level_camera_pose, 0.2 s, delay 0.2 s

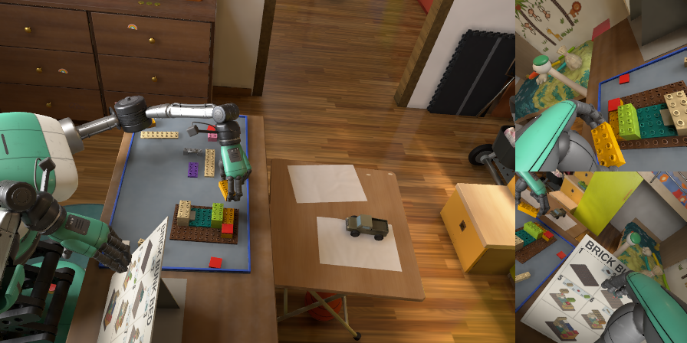R -240 789 504, 0 100 0, 100 0 3, 96, tips 15 -12 123, 21 106 124, 4 106 125, -13 107 122, -28 104 102. L 23 946 858, -2 100 0, -40 -1 91, 59, tips 15 -9 124, 24 -82 125, 7 -82 125, -10 -42 56, -22 -42 51. Base. Camera 1821, 8 71 70, 99 -11 0
R440697376500600500600500503096t500500500i500500500m500500500r500500500l500500500 L506737464498600500460499591059t500500500i500500500m500500500r500500500l500500500 B500500500

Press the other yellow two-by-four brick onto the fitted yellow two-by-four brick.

L508736456497600500487499599044t501482499i500509500m500508499r500501501
